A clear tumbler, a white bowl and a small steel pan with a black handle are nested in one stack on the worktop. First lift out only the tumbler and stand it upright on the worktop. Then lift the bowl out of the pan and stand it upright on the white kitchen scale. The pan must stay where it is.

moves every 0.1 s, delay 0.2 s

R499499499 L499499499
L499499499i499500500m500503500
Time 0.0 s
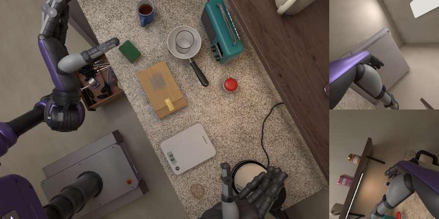C587 R574680210522483596596523483168t526482716i537682718m507683719r478684713l451681680e492776072 L445665329571486569570523432168t526518716i537318718m507317719r478316713l451319680e362789273

Li496500500m500534497r500518502l500504502
Li493500499m501577474r501572489l503539511
Li492500499m503595433r503603448l510593492
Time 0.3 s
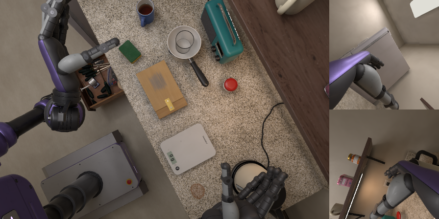C587 R574680210522483596596523483168t526482716i537682718m507683719r478684713l451681680e492776072 L445665329571486569570523432164t526518716i534318718m507338718r478327714l451323682e362789273

Li494499499m503568425r504588407l513606444
Lm503529446r504541419l509568421
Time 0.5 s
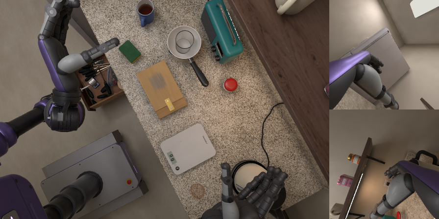C587 R574680210522483596596523483168t526482716i537682718m507683719r478684713l451681680e492776072 L445665329572487568569523432136t526519716i530318718m508395691r478389699l454365691e362789273

Lr502508457l503520437
Lm501502489l500500476
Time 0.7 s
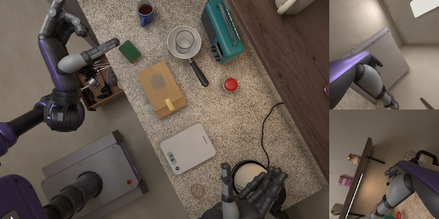C587 R574680210522483596596523483168t526482716i537682718m507683719r478684713l451681680e492776072 L445665329572487569570523432123t526519716i527317717m510423642r482430628l463434634e362789273

Lm500500492r500500497l500497492
Lt500498500i499507502r500499497l501498495
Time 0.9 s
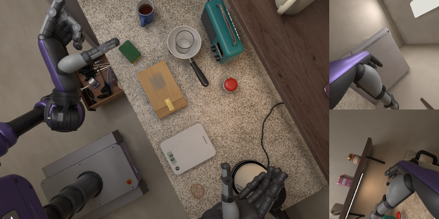C587 R574680210522483596596523483168t526482716i537682718m507683719r478684713l451681680e492776072 L445665329571487569570523432122t526519716i527317717m511424636r483430618l462434610e362789273

L503503500499501501500t500490501i499517502r500499498
L510509500497502503500t500487501i500518502l501500497
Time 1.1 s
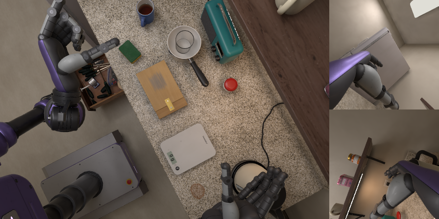C587 R574680210522483596596523483168t526482716i537682718m507683719r478684713l451681680e492776072 L445665329571486569570523432121t526518716i527318718m511424630r483430617l462432607e362789273

L519516501494502504500t500485501i500513500
L527522501492503506500t500486501i500511500e517499491
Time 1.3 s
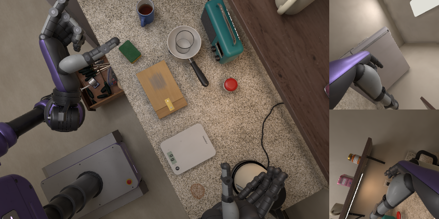C587 R574680210522483596596523483168t526482716i537682718m507683719r478684713l451681680e492776072 L449668329573491568568523430102t526507717i526335720m511424630r483430616l463432605e363790273

L533527501491504507500t500487500i500512500e519497492
L536530502489504509500t500488500i500512500e521497491
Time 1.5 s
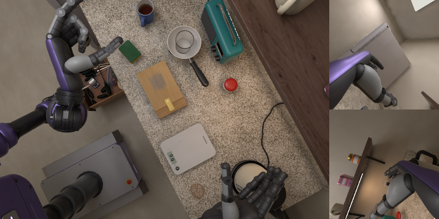C587 R574680209522483596596523482168t526482716i537682718m507683719r478684713l451681680e492776072 L456674330575498566565522427090t527499718i526341719m511424630r483430616l463432604e366790270

L538532502488505510500t500489500i500505500e523496489
L539532502488506510500t500496500i500504500e521492497
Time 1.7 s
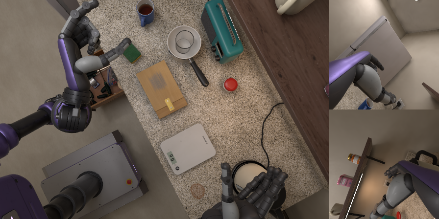C587 R574680210522483596596523483168t526482716i537682718m507683719r478684713l451681680e492776072 L462680330576506565563520425081t527492718i526348719m511424630r483430616l463432604e370789268

L538533502488506510500t500497500e517488510
L538533503488506510500t500497500e516486513
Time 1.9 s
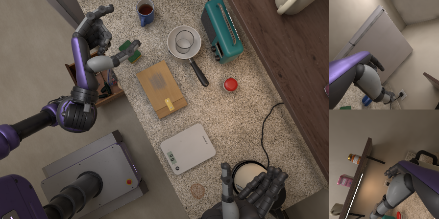C587 R574680209522483596596523482168t526482716i537682718m507683719r478684713l451681680e492776072 L471688330578516561558517421075t527487718i526350719m511424630r483430616l463432604e374788267

L539532504488506510500i500504500m500500499r500500499l500500499e520488505
L539532503488506510500t499500500i500501500m500499500r499500500l501500500e524490496
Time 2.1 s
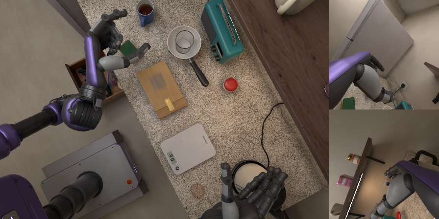C587 R574680210522483596596523482168t526482716i537682718m507683719r478684713l451681680e492776072 L479696331579526556554514417073t527487718i526351719m511424630r483430616l463432604e377785270

L538531503489506510500t500499500m500500501l500500501e526490494
L537531503489505510500m500500501r500500501l500500501e525489494
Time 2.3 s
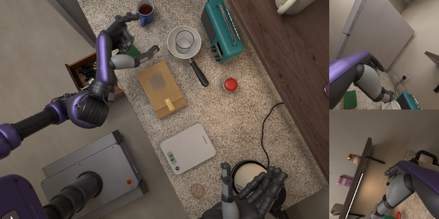C587 R574680209522483596596523482168t526482716i537682718m507683719r478684713l451681680e492776072 L488704332579536550550511414070t527485718i527354719m511424629r483430615l463432604e382783269

L533528503490505508500t500499500e523488495
L529523502491504507500e520489496
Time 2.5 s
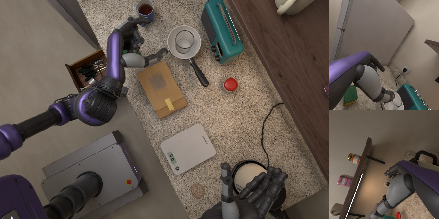C587 R574680210522483596596523482168t526482716i537682718m507683719r478684713l451681680e493776072 L496712332577545544546507412071t526485718i526353719m511424630r482430616l463432605e387781268

L522519501493504506500
L518514501495503504500
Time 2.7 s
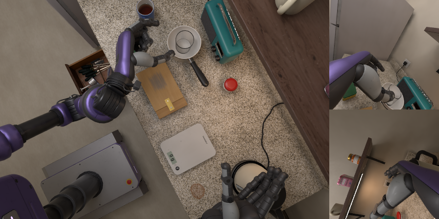C587 R574680210522483596596523482168t526482716i537682718m507683719r478684713l451681680e492776072 L503718333576552539544503410070t526485718i526353719m511424630r483430616l462432605e391779267

L510508501497502503500
hold
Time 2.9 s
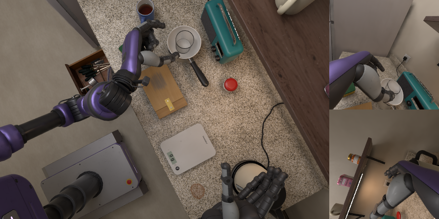C587 R574680210522483596596523482168t526482716i537682718m507683719r478684713l451681680e492776072 L507722333575556535541501409070t526485718i526353719m511424630r483430616l462432605e393778266

L498498500500500500500
hold
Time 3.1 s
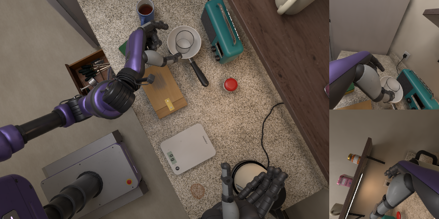C587 R574680210522483596596523483168t526482716i537682718m507683719r478684713l451681680e492776072 L509723333574558533541500409070t526485718i526353719m511424630r483430616l462432605e394777266

hold
hold
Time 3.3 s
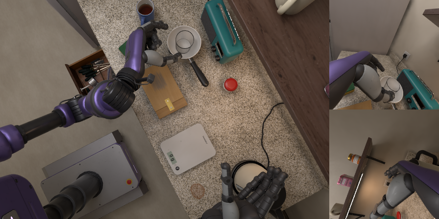C587 R574680210522483596596523483168t526482716i537682718m507683719r478684713l451681680e492776072 L508723333575558533541500409070t526485718i526353719m511424630r483430616l462432605e394777266

hold
L498497499
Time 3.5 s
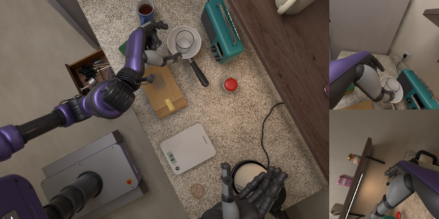C587 R574680210522483596596523483168t526482716i537682718m507683719r478684713l451681680e492776072 L508723333575558534541500409070t526485718i526353719m511424630r483430616l462432605e394777266

hold
hold
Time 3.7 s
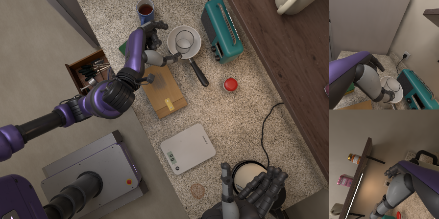C587 R574680210522483596596523483168t526482716i537682718m507683719r478684713l451681680e492776072 L508722333575557534541500409070t526485718i526353719m511424630r483430616l462432605e394777266

hold
L504505502
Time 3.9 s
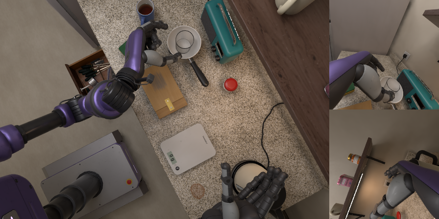C587 R574680210522483596596523483168t526482716i537682718m507683719r478684713l451681680e492776072 L508722333575557534541500409070t526485718i526353719m511424630r483430616l462432605e394777266

L511511505
L518518508e498499505
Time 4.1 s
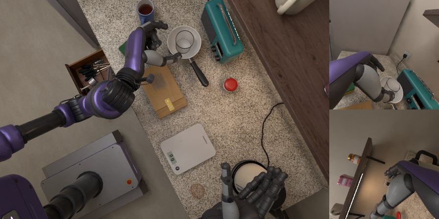C587 R574680209522483596596523483168t526482716i537682718m507683719r478684713l451681680e492776072 L509724333574558533541500409070t526485718i526353719m511424630r483430616l462432605e394777266

L522521509500500499500e493494519
L521520509e492491526
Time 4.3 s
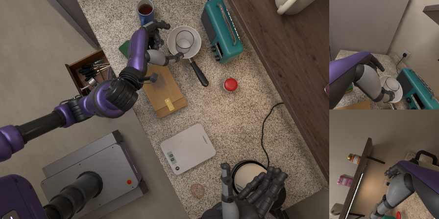C587 R574680209522483596596523482168t526482716i537682718m507683719r478684713l451681680e492776072 L513727335574558533541500409070t526485718i526353719m511424630r483430616l462432605e394777266

R498498500 L518516508e494489524
L513511506e498492515
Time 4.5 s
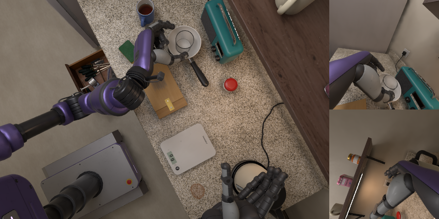C587 R574680210522483596596523483168t526482716i537682718m507683719r478684713l451681680e492776072 L519733337574557534542500409070t526485718i526353719m511424630r483430616l462432605e392776272

L509507504e502495505
L504503502e503497501
